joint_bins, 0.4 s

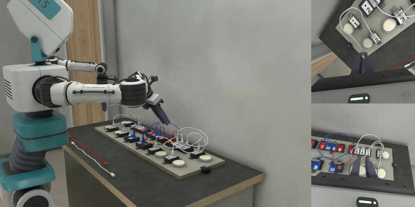R joints 92 55 -90 116 60 -75 65, 554 -234 180, 58 -1 -82, 0 -100 2, 18. L joints 107 54 -109 95 90 -86 6, 506 348 149, 7 16 -98, -55 -82 -17, 11. Torso joints 355. Base. Camera -234 -1322 554, 55 81 -21, 82 -56 -3

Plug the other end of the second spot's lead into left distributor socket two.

128 128 128 128 128 128 128 37 116 116 142 119 118 171 164 0 128 128 128 128
